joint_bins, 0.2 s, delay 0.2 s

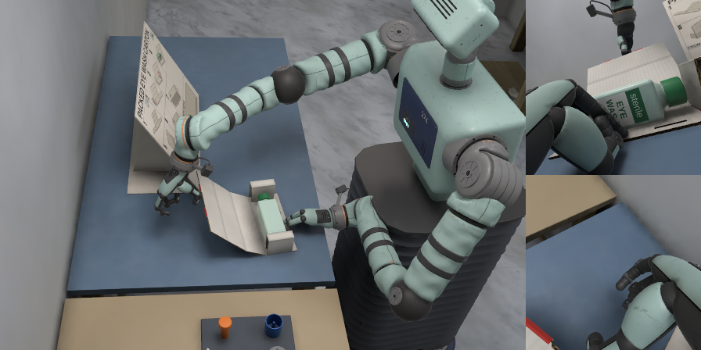R joints 86 11 -48 34 83 -85 61, 655 5 103, -31 15 -94, 95 7 -31, 37, tips 13 5 95, 13 73 96, 5 36 62. L joints 34 26 -85 113 89 110 -95, 390 9 8, 70 -33 -63, -71 -34 -62, 0, tips 17 -37 68, 15 -41 105, 5 -37 63. Torso joints 230. Base. Camera 744 925 1147, -21 -68 -71, -97 22 7

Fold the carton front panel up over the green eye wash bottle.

122 127 132 134 151 98 140 117 128 128 128 128 128 128 128 128 128 128 128 128 128 128 128 128 0 128 128 128 128 128 128 128 128 128 128 128 128 128
